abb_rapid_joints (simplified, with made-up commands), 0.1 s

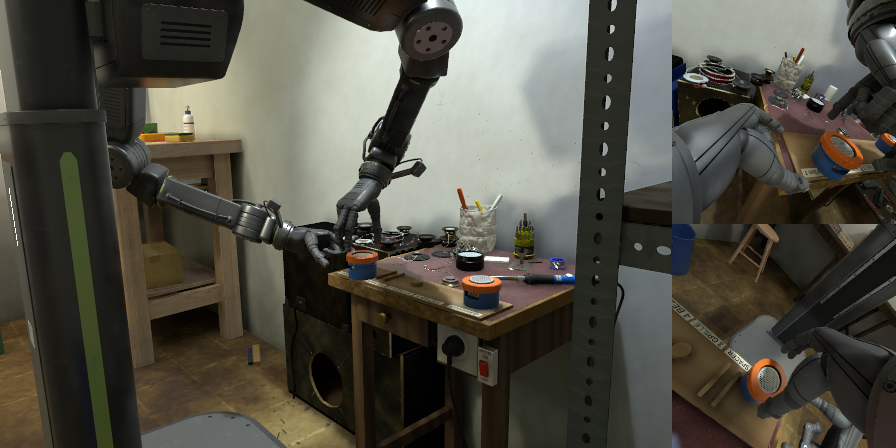R joints 79 9 -128 74 -56 71 46, 377 -63 634, 0 0 -100, -99 -10 0, 72, tips 13 -3 105, 20 81 106, 6 82 105, -9 34 55, -18 33 50. L joints -6 24 -39 87 -56 7 142, 382 16 586, 8 -89 -44, -100 -9 0, 45, tips 12 0 105, 13 -78 105, 5 -37 62, -8 -34 55, -18 -33 50. Torso joints 621. Base. Camera -233 -819 858, 58 79 -19, 80 -60 -4
T_ROB_R: MoveAbsJ [78.7,8.8,-128.2,74.0,-56.4,71.2,45.5], v10, fine, tool0;
T_ROB_R: g_MoveTo 71.9;
T_ROB_R: Set_thumb [12.5,-3.0,104.7];
T_ROB_R: Set_index [20.0,81.4,105.6];
T_ROB_R: Set_middle [5.8,81.5,105.2];
T_ROB_R: Set_ring [-8.7,34.2,55.4];
T_ROB_R: Set_little [-18.2,33.0,49.9];
T_ROB_L: MoveAbsJ [-6.5,24.0,-39.4,86.9,-55.8,7.4,141.8], v10, fine, tool0;
T_ROB_L: g_MoveTo 45.3;
T_ROB_L: Set_thumb [12.2,0.2,104.7];
T_ROB_L: Set_index [12.7,-78.4,105.4];
T_ROB_L: Set_middle [5.4,-36.8,62.5];
T_ROB_L: Set_ring [-8.2,-33.6,55.3];
T_ROB_L: Set_little [-17.7,-32.9,49.8];
Set_torso [621.5];
Set_base [0.0,0.0,0.0];

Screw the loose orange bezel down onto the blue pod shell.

T_ROB_R: MoveAbsJ [77.2,8.2,-128.4,72.1,-56.7,70.9,44.7], v80, fine, tool0;
T_ROB_R: g_MoveTo 63.7;
T_ROB_R: Set_thumb [12.5,1.6,105.2];
T_ROB_R: Set_index [20.0,80.4,105.6];
T_ROB_R: Set_middle [5.3,78.8,105.2];
T_ROB_R: Set_ring [-8.8,34.2,54.8];
T_ROB_R: Set_little [-18.0,33.0,50.0];
T_ROB_L: g_MoveTo 45.5;
T_ROB_L: Set_thumb [11.7,0.2,104.7];
T_ROB_L: Set_index [12.6,-78.2,105.5];
T_ROB_L: Set_middle [5.4,-36.8,62.6];
T_ROB_L: Set_ring [-8.2,-33.9,54.9];
T_ROB_L: Set_little [-17.5,-32.9,50.6];
Set_base [0.1,0.0,0.0];
